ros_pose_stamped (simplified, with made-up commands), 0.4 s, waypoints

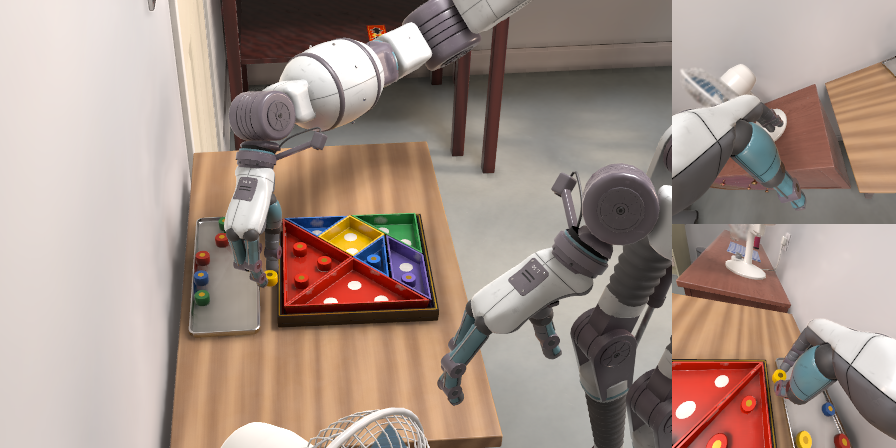R 725 -171 72, -8 17 -98, 76 65 4, 7, tips 21 38 153, 24 77 155, 9 54 84. L 591 317 247, 0 0 -100, -100 0 0, 119, tips 21 13 152, 30 -130 154, 6 -130 154. Base. Camera 1117 1041 1132, -31 -73 -61, -91 40 -1
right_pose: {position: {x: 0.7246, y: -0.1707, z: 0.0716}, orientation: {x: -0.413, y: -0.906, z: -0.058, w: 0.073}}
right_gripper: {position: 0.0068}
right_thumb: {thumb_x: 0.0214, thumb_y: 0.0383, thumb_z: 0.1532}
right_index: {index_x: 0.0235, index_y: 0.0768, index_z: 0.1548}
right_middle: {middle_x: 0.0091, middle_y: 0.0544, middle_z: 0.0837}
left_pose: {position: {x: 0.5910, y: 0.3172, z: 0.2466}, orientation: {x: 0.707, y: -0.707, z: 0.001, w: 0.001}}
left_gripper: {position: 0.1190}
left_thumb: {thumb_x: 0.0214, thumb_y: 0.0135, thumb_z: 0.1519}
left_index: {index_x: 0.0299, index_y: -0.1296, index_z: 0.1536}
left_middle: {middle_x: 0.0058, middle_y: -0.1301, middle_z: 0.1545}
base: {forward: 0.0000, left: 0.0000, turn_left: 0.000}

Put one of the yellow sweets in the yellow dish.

right_pose: {position: {x: 0.6521, y: -0.1927, z: 0.0737}, orientation: {x: -0.623, y: -0.776, z: -0.080, w: 0.056}}
right_gripper: {position: 0.0000}
right_thumb: {thumb_x: 0.0222, thumb_y: 0.0423, thumb_z: 0.1518}
right_index: {index_x: 0.0246, index_y: 0.0725, index_z: 0.1534}
right_middle: {middle_x: 0.0090, middle_y: 0.0543, middle_z: 0.0844}
left_pose: {position: {x: 0.5904, y: 0.3170, z: 0.2473}, orientation: {x: 0.707, y: -0.707, z: 0.000, w: 0.000}}
left_thumb: {thumb_x: 0.0213, thumb_y: 0.0135, thumb_z: 0.1519}
base: {forward: 0.0000, left: -0.0001, turn_left: 0.000}
